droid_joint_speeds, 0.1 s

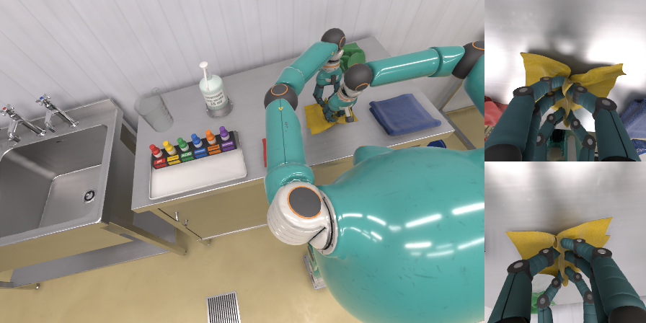R joints 83 40 -68 113 70 -90 -1, 428 -30 945, 25 6 -97, 0 100 6, 0, tips 0 -14 144, 12 1 144, -12 3 145. L joints 96 14 -71 50 -87 98 -35, 502 -33 946, -19 4 -98, 0 -100 -4, 0, tips 0 9 146, 12 -8 145, -12 -5 147. Torso joints 483. Base. Camera -114 290 1665, 53 6 -85, -18 -97 -18

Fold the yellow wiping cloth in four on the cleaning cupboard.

[0.15, 0.07, 0.12, 0.04, 0.21, -0.11, -0.14, 1.00, 0.000, 0.000, 0.000, 0.000, 0.000, 0.000, 0.000, 0.000, 0.000, 0.14, 0.05, 0.07, -0.01, 0.10, 0.14, 0.11, 1.00, 0.000, 0.000, 0.000, 0.000, 0.000, 0.000, 0.000, 0.000, 0.000, 0.000, 0.000, 0.000, 0.00]
